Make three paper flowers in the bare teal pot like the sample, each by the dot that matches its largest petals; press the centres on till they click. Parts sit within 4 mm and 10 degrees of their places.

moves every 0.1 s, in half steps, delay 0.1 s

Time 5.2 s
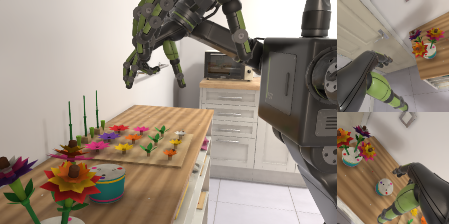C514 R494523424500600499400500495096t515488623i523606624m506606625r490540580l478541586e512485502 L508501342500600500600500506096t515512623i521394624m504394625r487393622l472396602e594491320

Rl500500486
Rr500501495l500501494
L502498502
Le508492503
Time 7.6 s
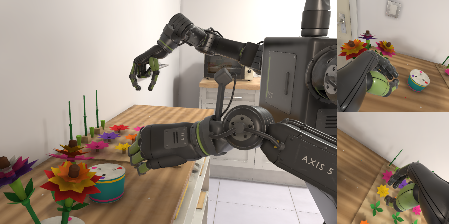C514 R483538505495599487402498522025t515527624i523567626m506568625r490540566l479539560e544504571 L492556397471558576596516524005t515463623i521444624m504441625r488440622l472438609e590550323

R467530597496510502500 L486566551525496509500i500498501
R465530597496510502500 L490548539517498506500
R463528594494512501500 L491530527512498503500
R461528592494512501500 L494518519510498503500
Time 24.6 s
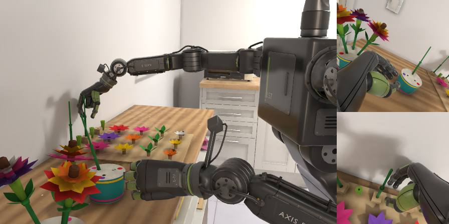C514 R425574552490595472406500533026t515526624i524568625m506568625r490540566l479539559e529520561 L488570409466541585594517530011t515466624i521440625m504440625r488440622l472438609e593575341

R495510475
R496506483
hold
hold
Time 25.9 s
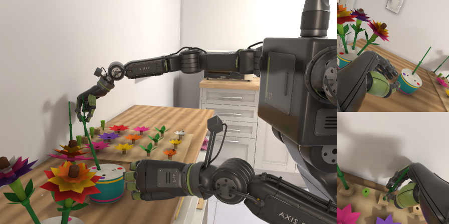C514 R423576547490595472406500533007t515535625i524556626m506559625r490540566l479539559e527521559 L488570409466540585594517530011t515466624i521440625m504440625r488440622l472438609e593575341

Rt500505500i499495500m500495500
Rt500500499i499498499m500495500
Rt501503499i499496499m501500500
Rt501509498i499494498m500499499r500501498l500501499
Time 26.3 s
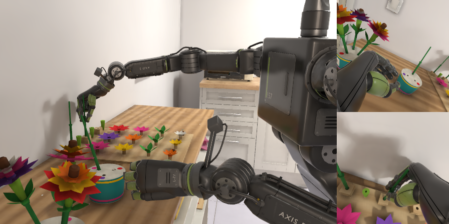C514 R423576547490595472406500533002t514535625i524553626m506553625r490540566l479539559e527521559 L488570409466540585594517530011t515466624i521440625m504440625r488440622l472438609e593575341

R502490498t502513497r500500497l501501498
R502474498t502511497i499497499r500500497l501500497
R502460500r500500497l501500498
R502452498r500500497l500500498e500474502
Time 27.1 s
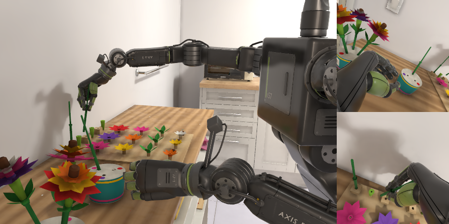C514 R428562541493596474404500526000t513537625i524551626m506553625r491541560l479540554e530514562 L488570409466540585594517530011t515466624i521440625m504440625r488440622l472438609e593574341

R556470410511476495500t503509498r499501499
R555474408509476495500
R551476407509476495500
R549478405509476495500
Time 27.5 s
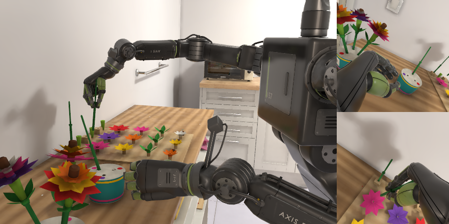C514 R440556522500598481400502509000t513538625i524551626m506553625r490542560l479540554e533510564 L488570409466540585594517530011t515466624i521440625m504440625r488440622l472438609e593574341

R547480403509476495500
R545482400509476495500e479478475
R543484400509476495500e472476467
R541486400509476493500e468476460
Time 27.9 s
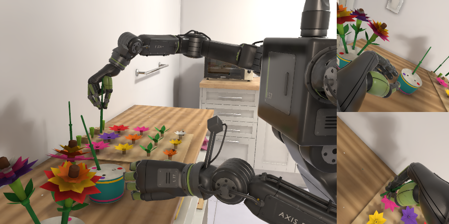C514 R449553501506599488400505492000t514538625i524551626m506553625r490542560l479540554e530506560 L488570409466540585594517530011t515466624i521440625m504440625r488440622l472438609e593574341

R538486400509476495500e463482454
R534488397509476495500e460482445
R532490397509476495500t504509497i500498499m500498498
R528490396509476495500
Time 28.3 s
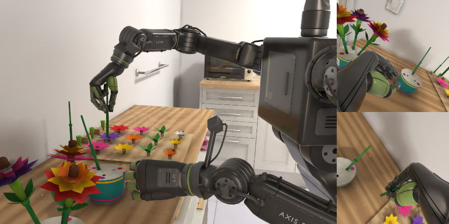C514 R457550479511599497404510475000t514538625i524551626m506553625r490542560l479540554e522502551 L488570409466540585594517530011t515466624i521440625m504440625r488440622l472438609e593574341

R524492396509476495500
R520496394509476495500
R516500393508478497500m500500501
R510502394508478497500
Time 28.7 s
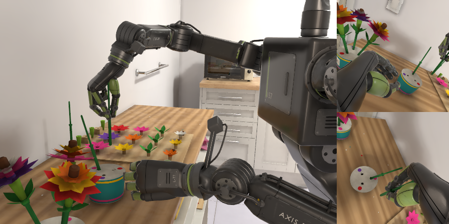C514 R462549456515599506410516459000t514538625i525551626m506552623r490542560l479540554e514499534 L488570409466540585594517530011t515466624i521440625m504440625r488440622l472438609e593574341

R506506396508476497500
R499512399508476497500
R496520415506480497500
R493528441504484496500
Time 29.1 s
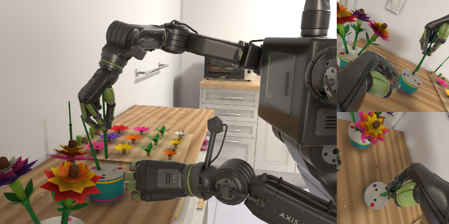C514 R462552434516597516419522445000t514538625i525551626m506552624r490542560l479540554e508500512 L488570409466540585594517530011t515466624i521440625m504440625r488440622l472438609e593574341

R492530467502490498500
R495526489502492500500
R500518502
hold
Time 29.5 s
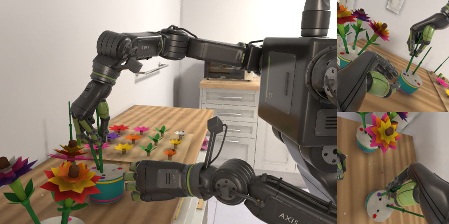C514 R460558427516597520424525440000t514538625i525551626m506552624r490542560l479540554e507504501 L488570409466540585594517530011t515466624i521440625m504440625r488440622l472438609e593575341

hold
R502498502
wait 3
R501498506
hold
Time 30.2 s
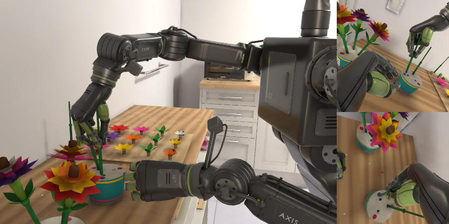C514 R460559428516597519424525440000t514538625i525551626m506552624r490542560l479540554e507505501 L488570409466540585594517530011t515466624i521440625m504440625r488440622l472438609e593574341

hold
hold
R502500500508500497500
R502502500517502496500
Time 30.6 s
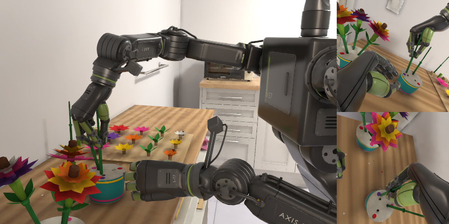C514 R460559428516597519424525440000t514538625i525551626m506552624r490542560l479540554e507505501 L488570409466540585594517530011t515466624i521440625m504440625r488440622l472438609e593574341

R500502498517502496500
R500502498512500497500
R502502502506500499500e500508480
Re499512494
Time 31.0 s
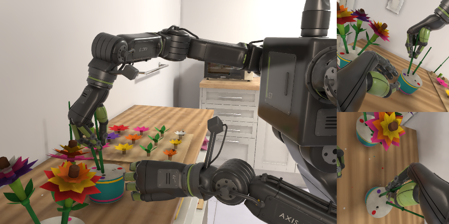C514 R460560428519594530424533444000t514538625i525551626m506552624r490542560l479540554e507504494 L488570409466540585594517530011t515466624i521440625m504440625r488440622l472438609e593574341

R501500506
R502500504500500500500
R502502502
R504504502
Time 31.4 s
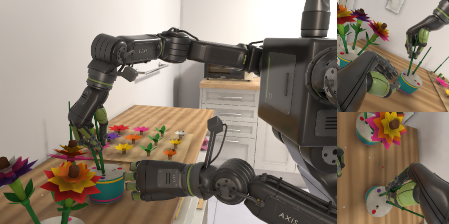C514 R460561428520593530424534444000t514538625i525551626m506552624r490542560l479540554e507506494 L488570409466540585594517530011t515466624i521440625m504440625r488440622l472438609e593575341

R504504504
R501506506
R501506506
R503506506
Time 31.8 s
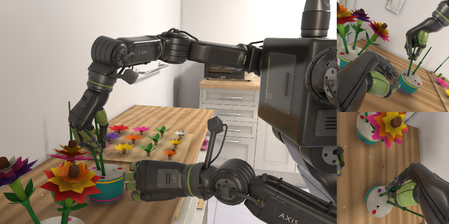C514 R460562428520593531424534444000t514538625i525551626m506552624r490542560l479540554e507506494 L488570409466540585594517530011t515466624i521440625m504440625r488440622l472438609e593575341

R504504504
hold
R502498502
hold
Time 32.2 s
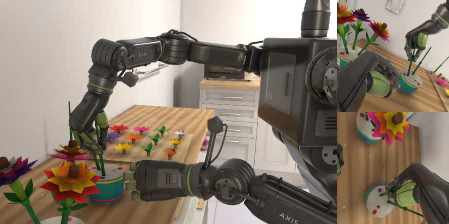C514 R460563429520593531424534444000t514537625i525551626m506552624r490542560l479540554e507507495 L488570409466540585594517530011t515466624i521440625m504440625r488440622l472438609e593575341

hold
R503506506
R503516510
R503522512
R503524512
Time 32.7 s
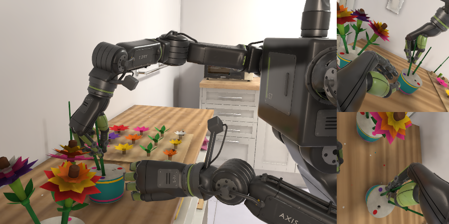C514 R460566430520593531424534444000t514538625i525551626m506552624r490542560l479540554e507508495 L488570409466540585594517530011t515466624i521440625m504440625r488440622l472438609e593575341

R503520510
R503514508
hold
hold
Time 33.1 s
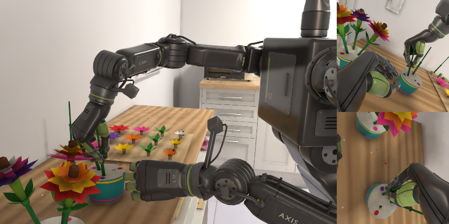C514 R460570432520593531424534444000t514538625i525551626m506552624r490542560l479540554e506510497 L488570409466540585594517530011t515466624i521440625m504440625r488440622l472438609e593575341

R502498502
hold
Rt502507498i499499499
Rt501502500i500499500
Rt500499500i500501500m500501500
Rt500497500i500504501m500504500
Rt500495500i501506501m500506500
Rt501488499i500518499m500512501r500500502l500500502
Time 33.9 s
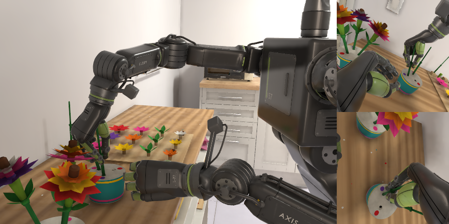C514 R460570431520593530424534444003t514535625i524552626m506555624r490542560l479540554e506510497 L488570409466540585594517530011t515466624i521440625m504440625r488440622l472438609e593575341

Rt501488499i500518499l500499504
Rt501495499i499512498l500499504
Rt500501500i499502499r500500502l501499503
Rt500503500r500500502l500500502
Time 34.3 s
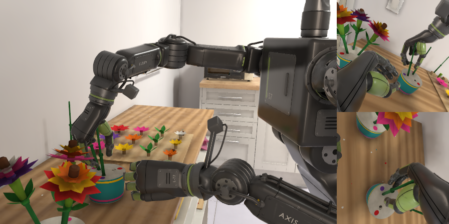C514 R460570432520593531424534444027t515525624i524569625m506565625r490542562l478539558e506510497 L488570409466540585594517530011t515466624i521440625m504440625r488440622l472438609e593575341

R502496504r500500502
R493486511t500501500i500499500r500500502l500500501
R485472522t500501500
R497462542r500499501
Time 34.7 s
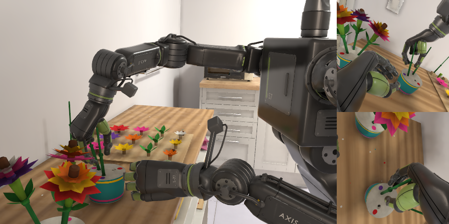C514 R459568433520593531424534444024t515527624i523566625m506566625r490541564l478539559e506510498 L488570409466540585594517530011t515466624i521440625m504440625r488440622l472438609e593575341

R519458561r500499501
R539456579496510504500
R550458590493520505500
R545462600489528507500
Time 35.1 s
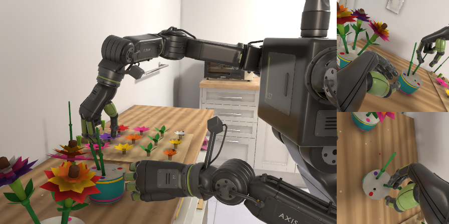C514 R463560446519594528421531447023t515528624i523566625m506566625r490540565l478539560e507505512 L488570409466540585594517530011t515466624i521440625m504440625r488440622l472438609e593575341

R535466603487532507500
R520472607487534509500
R506478609487536509500
R491484612487536509500
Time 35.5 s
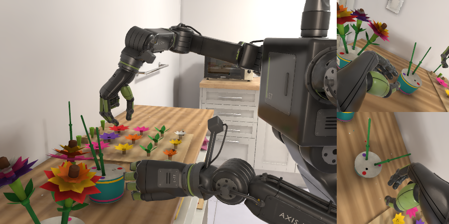C514 R469554468517597514409521465023t515528624i523566625m506566625r490540566l478539560e514501537 L488570409466540585594517530011t515466624i521440625m504440625r488440622l472438609e593575341

R479492610489534509500
R466500607489534509500
R456506602487534509500
R449510595487536509500
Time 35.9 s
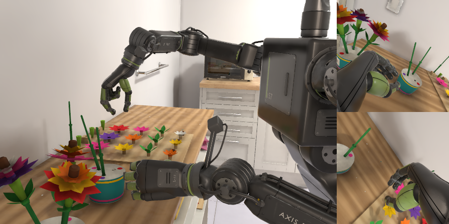C514 R463553491513599501402513488023t515528624i523566625m506566625r490540566l478539560e525504555 L488570409466540585594517530011t515466624i521440625m504440625r488440622l472438609e593575340

R444516590487536511500
R438522584489534511500
R435526579489534511500
R429530573487534511500
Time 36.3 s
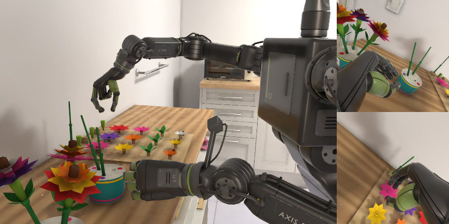C514 R450557510505599489401506513023t515528624i523566625m506566625r490540566l478539560e531509562 L488570409466540585594517530011t515466624i521440625m504440625r488440622l472438609e593575341

R428534568487534511500
R425538558489534511500
R424540550489534511500
R436536531491528509500
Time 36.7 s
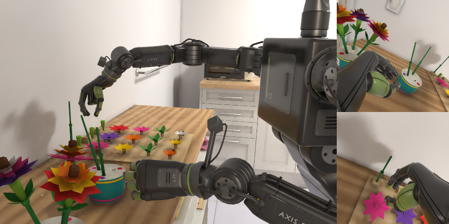C514 R433565524494598479407502537023t515528624i523566625m506566625r490540566l478539560e529514561 L488570409466541585594517530011t515466624i521440625m504440625r488440622l472438609e593575341

R450530516493522507500
R466522500495516506500e475508471
R479514492497512506500
R489504493
